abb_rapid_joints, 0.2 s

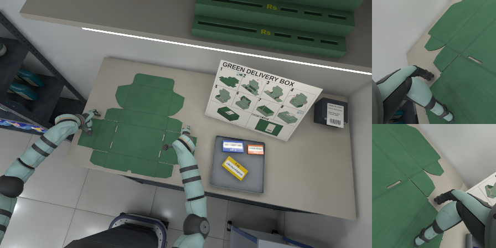R joints 58 31 -35 58 60 -77 48, 660 -223 866, -11 0 -99, 99 1 -11, 81, tips 13 -10 103, 18 89 104, 3 91 104. L joints 61 36 -44 59 66 -74 52, 657 226 867, -11 -1 -99, -99 -1 11, 81, tips 13 10 103, 18 -89 104, 3 -90 105. Torso joints 267. Base. Camera 384 -277 1861, 34 6 -94, 19 -98 1
T_ROB_R: MoveAbsJ [58.5,31.3,-35.0,58.2,60.2,-77.1,48.0], vmax, fine, tool0;
T_ROB_R: g_MoveTo 80.6;
T_ROB_R: Set_thumb [12.7,-10.4,103.3];
T_ROB_R: Set_index [17.8,89.0,104.3];
T_ROB_R: Set_middle [3.1,90.6,104.4];
T_ROB_L: MoveAbsJ [60.9,35.6,-44.1,59.4,66.1,-73.5,51.8], vmax, fine, tool0;
T_ROB_L: g_MoveTo 80.6;
T_ROB_L: Set_thumb [12.7,10.3,103.3];
T_ROB_L: Set_index [17.8,-89.0,104.3];
T_ROB_L: Set_middle [3.2,-90.3,104.7];
Set_torso [266.9];
Set_base [0.0,0.0,0.0];

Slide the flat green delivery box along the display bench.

T_ROB_R: MoveAbsJ [58.8,30.9,-35.0,57.0,60.8,-77.3,47.4], vmax, fine, tool0;
T_ROB_R: Set_thumb [12.6,-10.3,103.3];
T_ROB_R: Set_middle [3.4,89.6,105.3];
T_ROB_L: MoveAbsJ [61.2,35.2,-44.2,58.5,66.5,-73.6,51.4], vmax, fine, tool0;
T_ROB_L: Set_middle [3.5,-89.5,105.3];
Set_base [0.1,-0.1,0.0];
